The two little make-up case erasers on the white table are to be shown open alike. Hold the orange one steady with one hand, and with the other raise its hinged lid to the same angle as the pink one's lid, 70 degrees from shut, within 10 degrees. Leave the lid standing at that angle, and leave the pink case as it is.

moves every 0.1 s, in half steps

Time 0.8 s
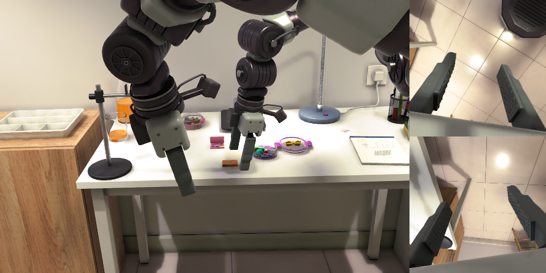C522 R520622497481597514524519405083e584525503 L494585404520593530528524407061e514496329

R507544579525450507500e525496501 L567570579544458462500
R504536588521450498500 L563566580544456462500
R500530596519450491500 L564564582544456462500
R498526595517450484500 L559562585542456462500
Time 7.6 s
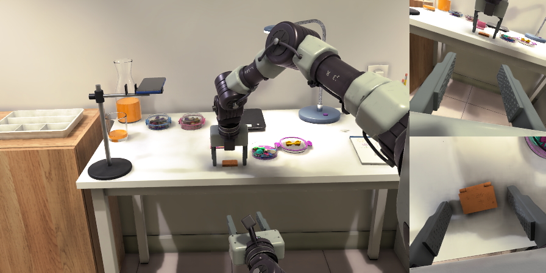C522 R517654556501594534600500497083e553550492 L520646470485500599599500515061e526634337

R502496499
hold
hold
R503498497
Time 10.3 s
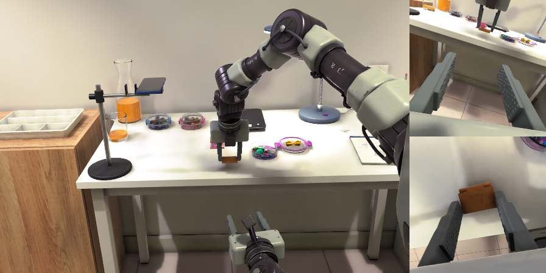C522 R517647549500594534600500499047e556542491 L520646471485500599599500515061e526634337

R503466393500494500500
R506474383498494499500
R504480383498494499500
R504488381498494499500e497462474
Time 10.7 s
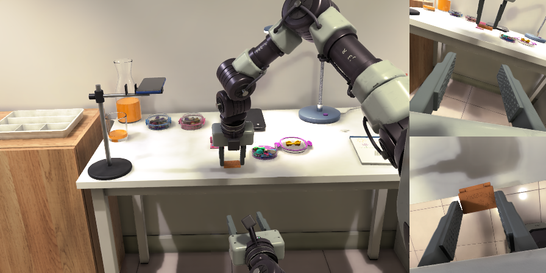C522 R518642529498594534600500503047e561531487 L520646471485500599599500515061e526634337

R503490378498492499500
R505492379
R505494379500494500500e487488486
R504498381500494500500e485504496
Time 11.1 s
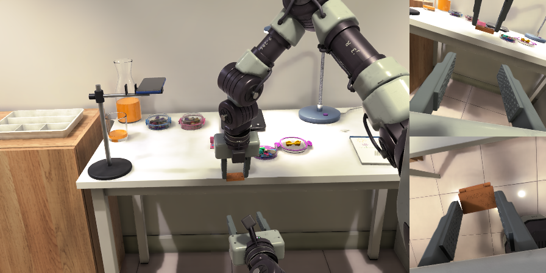C522 R518641506497594534600500507047e559525482 L520646470485500599599500515061e526634338

R505502379498492499500e476510495
R506504381499492498500e461510489
R506506381498492499500e454518487
R507508392500494500500e451528490
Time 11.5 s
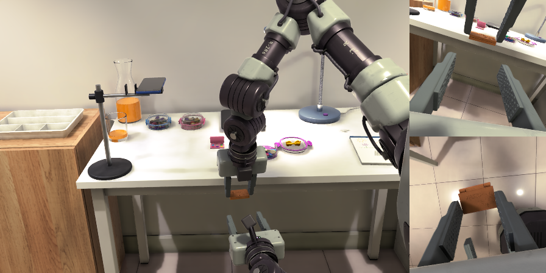C522 R519641486496594534599500512047e553526480 L520646471485500599599500515061e526634338

R507510408500496500500e449530490
R507508431e454524487
R505506454498498499500e467518491
R503504476e486512498
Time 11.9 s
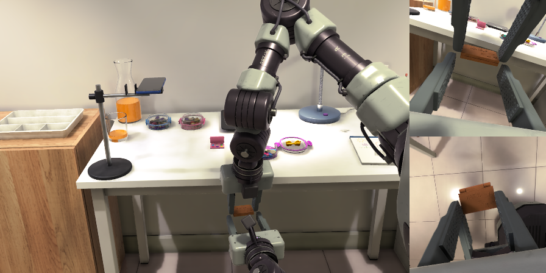C522 R520643469495594534599500515047e545530477 L520646471485500599599500515061e526634338

Re497508503
hold
hold
hold
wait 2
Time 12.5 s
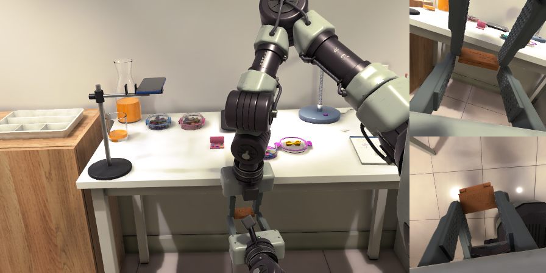C522 R520644468495594533599500515047e545531478 L520646471485500599599500515061e526634338

hold
hold
L502498499500500500477
hold
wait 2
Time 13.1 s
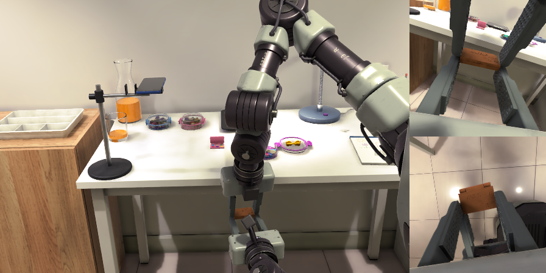C522 R521644468495594533599499515047e545531478 L520646471485500599599500515048e526634338

hold
hold
hold
hold
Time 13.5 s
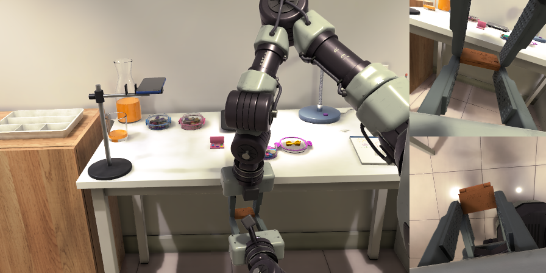C522 R521644468495594533599499515047e545531478 L520646471485500599599500515047e526634338

R500496500498500501500
R500492500494500500500
R500486500490500499500
R499478502487500501500
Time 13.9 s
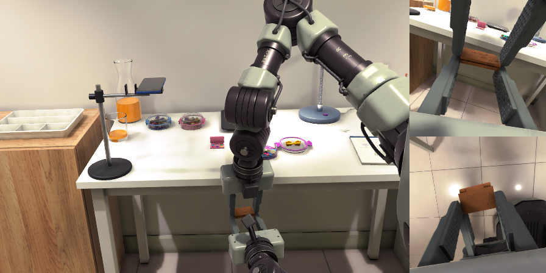C522 R520643469496595530599499515047e548531480 L520645471485500599599500515047e526634338

R498474506491500502500
R497472512496500501500
R498474514500500500507
R498480516
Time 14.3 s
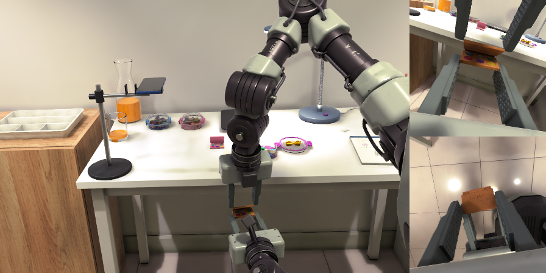C522 R520639471497597525599500515048e555530484 L520645471485500599599500515047e526634338

R498486516
R498490516
R498492514
hold
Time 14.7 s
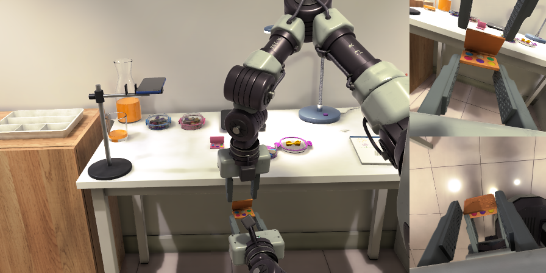C522 R520637474497597525599500515048e558530485 L520646471485500599599500515047e526635338

R499496504 L503498497
hold
hold
hold
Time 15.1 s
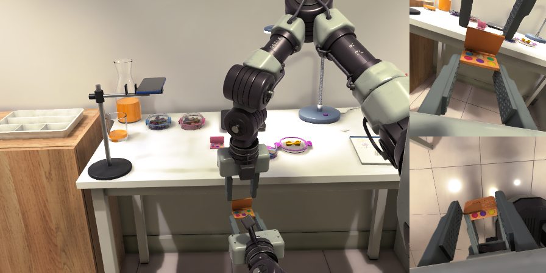C522 R520637474497597525599499515048e559531486 L520646471485500599599500515047e526634338

R501498498501500502511
hold
hold
R502498499500500500500
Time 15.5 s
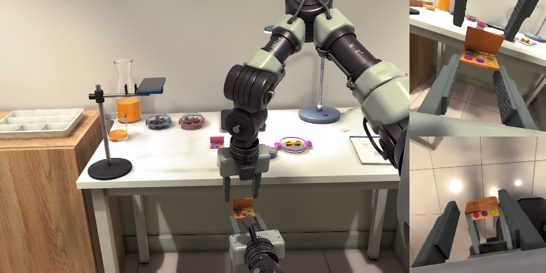C522 R519637474496597526599500515059e559530486 L520646471485500599599500515047e526634338

hold
hold
R501504496502500501500
R502516492506500502500
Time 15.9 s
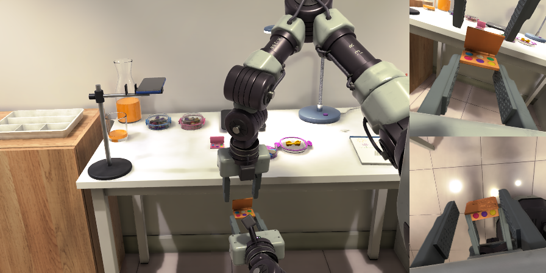C522 R519638474496596526599500515059e558531486 L520646471485500599599500515047e526634338

R503528490510500501500
R502534492512500501500
R502530494510500501500
R501522496508502502500
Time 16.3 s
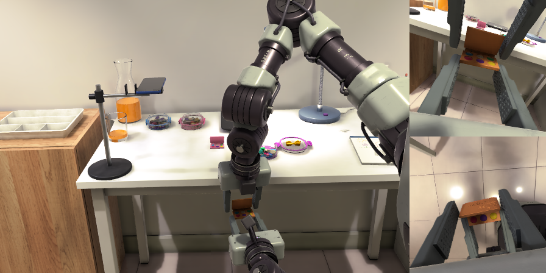C522 R519644473495594533599500515059e549532482 L520646470485500599599500515047e526634337

R502512499
R502504499502500501500
hold
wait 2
R501496498500500500483
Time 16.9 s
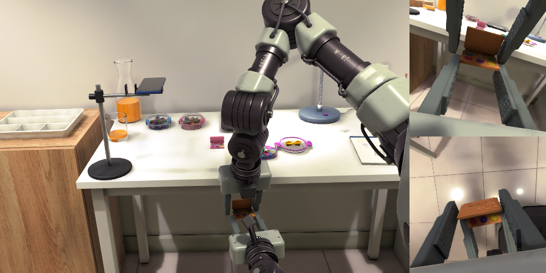C522 R519645473495594534599500515059e547533481 L520646471485500599599500515047e526634338

hold
hold
hold
hold
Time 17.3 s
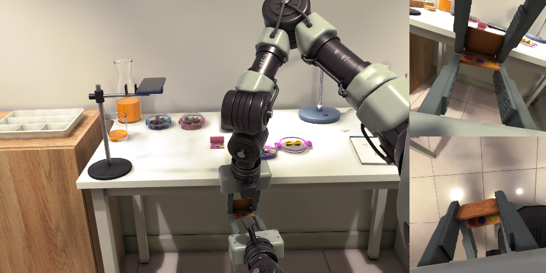C522 R520645473495594534599500515048e547533481 L520646470485500599599500515047e526634337

hold
hold
R501498498499500502490
hold
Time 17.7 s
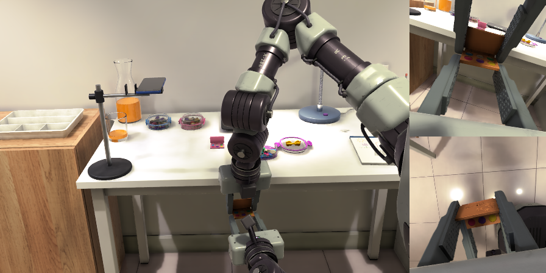C522 R520645473495594534599500515048e547533481 L520646470485500599599500515047e526634337

hold
hold
hold
hold
L504498499500502500513
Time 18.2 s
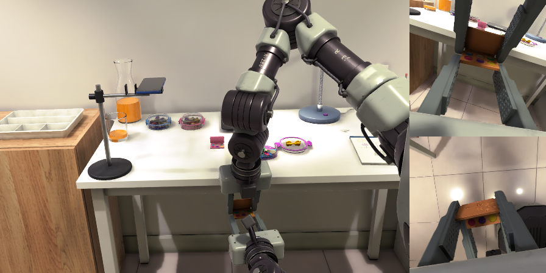C522 R520645473495594534599500515048e547533481 L520646470485500599599500515047e526634338

hold
hold
hold
hold
hold
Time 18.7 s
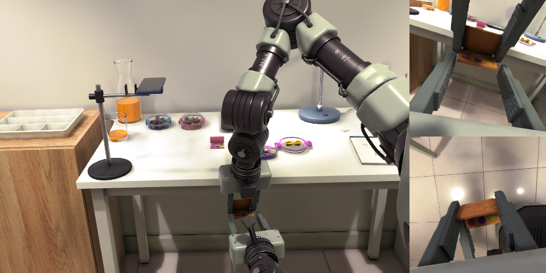C522 R519645473495594534599500515048e547533481 L520646471486500599599500514061e526634338

R502498509
R500496529500502500500
R498496558500504500500
R497496584500506500500
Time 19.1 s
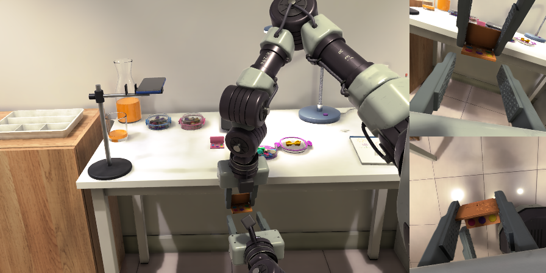C522 R519645481496594533599500513048e551534484 L520646471486500599599500514061e526634338

R498496605502506501500
R498496618502506501500
R499496624502506501500
R500498627502508501500
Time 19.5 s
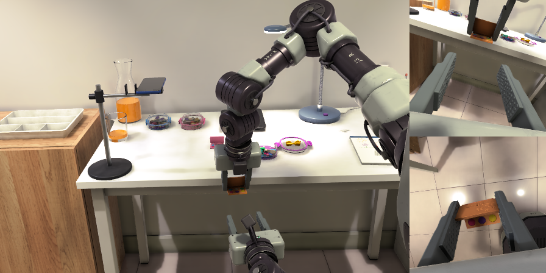C522 R518645500497594533600500510048e564540493 L520646471486500599599500514061e526634338

R500498627502508501500
R502500627504508501500
R502500627504506501500
R502502627502506501500
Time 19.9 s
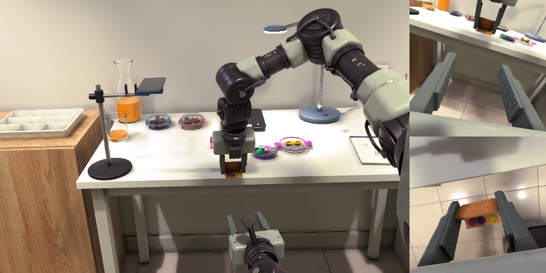C522 R518646527499594534600500504048e570546497 L520646471486500599599500514061e526634337

R500506627502506501500
R502512627502508501500
R500516618504508501500
R500520604
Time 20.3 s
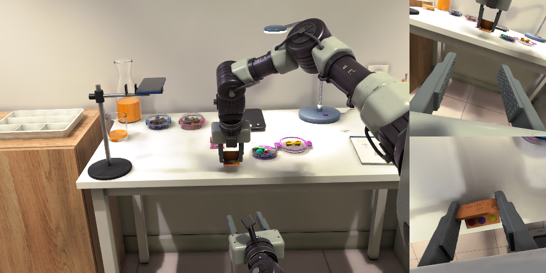C522 R518649551501594534600500499048e565551497 L520646471486500599599500514061e526634337

R499524579502504501500
R500528552
R498526529502502501500
R501518513
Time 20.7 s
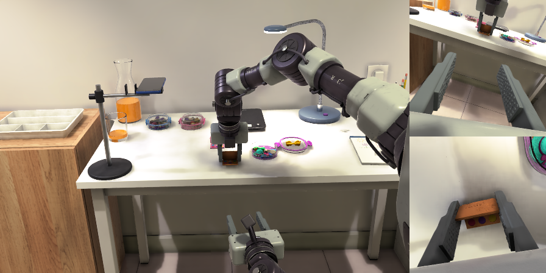C522 R517655561501594534600499497048e557558496 L520646471486500599599500514061e526634337

R499508502
hold
hold
R503498497
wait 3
L503498497
L503496497
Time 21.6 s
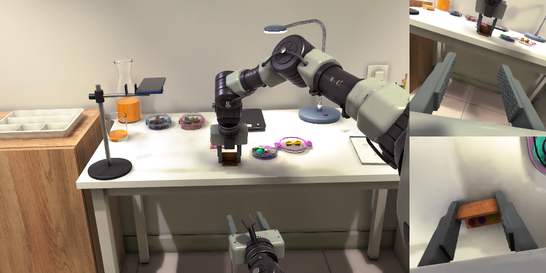C522 R517655561501594535600500497048e556559496 L520646470486500599599500514061e526634337

hold
hold
hold
R503498497500500500510
hold
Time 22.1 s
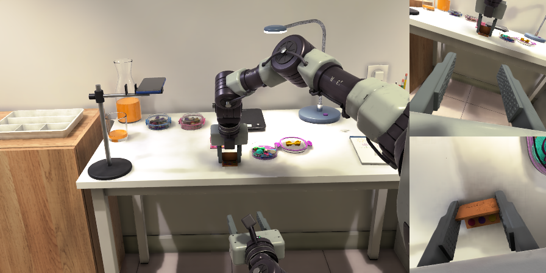C522 R517655561501594535600500497050e556559496 L520646470486500599599500514061e526634337

hold
hold
R499498498
R500482494
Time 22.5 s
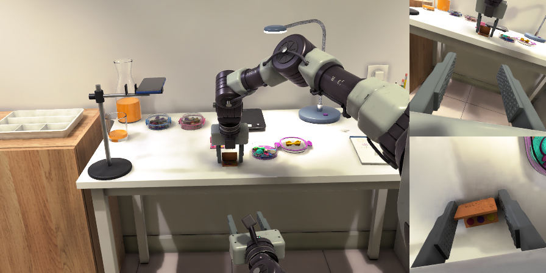C522 R518655561501594534600500497058e557559496 L520646470486500599599500514061e526634337

R499460489
R500430484
R500410477
R503406474
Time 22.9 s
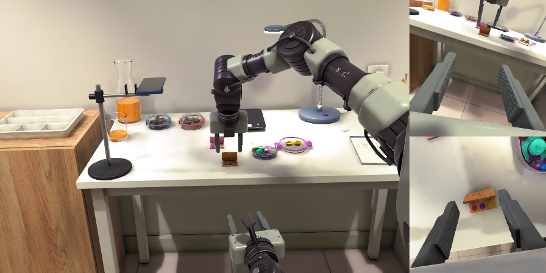C522 R517642558501594535600500497058e560552496 L520645470486500599599500514061e526634337

R504414472
R503432476
R501450482
R503472488
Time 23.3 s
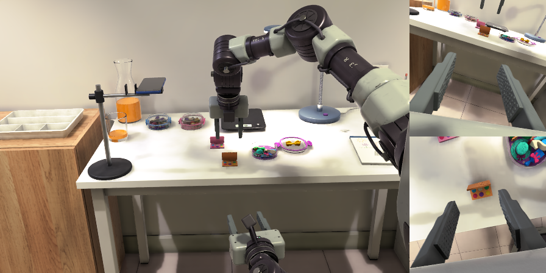C522 R517630554501594535600500497058e563543494 L520646470486500599599500514061e526634337

hold
R503496497
hold
hold
hold
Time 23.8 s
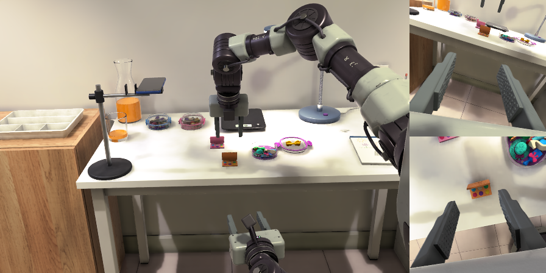C522 R517630554501594535600500497058e563542494 L520646470486500599599500514061e526634337

hold
hold
hold
hold
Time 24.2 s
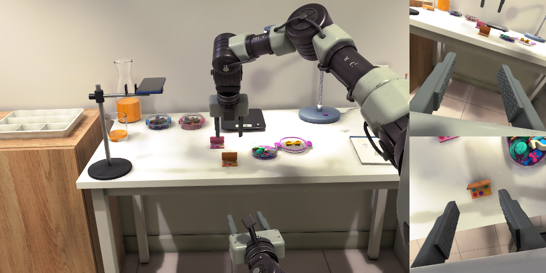C522 R517630554501594535600500497058e563542494 L520646470486500599599500514061e526634337

hold
hold
hold
hold
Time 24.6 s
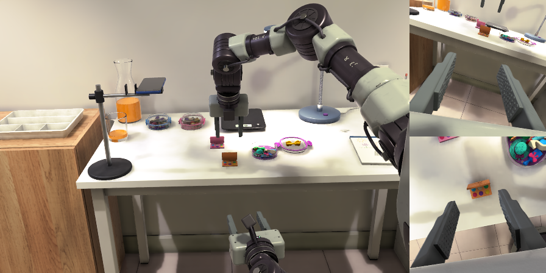C522 R517630554501594535600500497058e563542494 L520646470486500599599500514061e526634337

done
